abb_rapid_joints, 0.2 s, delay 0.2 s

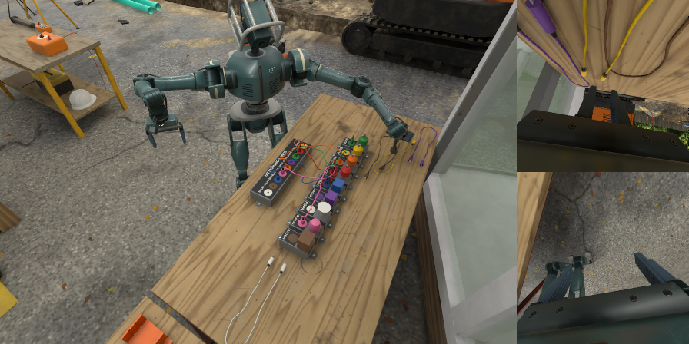R joints 134 75 -115 96 -77 107 -159, 399 -442 235, 0 0 -100, 0 -100 0, 110. L joints 75 57 -80 55 42 -109 -61, 433 640 69, -44 62 -65, -81 -58 -1, 25. Torso joints 374. Base. Camera 1329 -220 988, -67 10 -74, 20 98 -4
T_ROB_R: MoveAbsJ [134.2,75.3,-114.6,96.3,-77.3,107.0,-159.5], vmax, fine, tool0;
T_ROB_R: g_MoveTo 110.0;
T_ROB_L: MoveAbsJ [74.5,57.3,-80.2,55.5,42.3,-109.3,-61.2], vmax, fine, tool0;
T_ROB_L: g_MoveTo 25.3;
Set_torso [374.5];
Set_base [0.0,0.0,0.0];

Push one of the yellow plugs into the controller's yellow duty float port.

T_ROB_L: MoveAbsJ [74.0,57.4,-80.2,55.7,42.5,-109.3,-61.6], vmax, fine, tool0;
Set_base [0.0,-0.3,0.0];
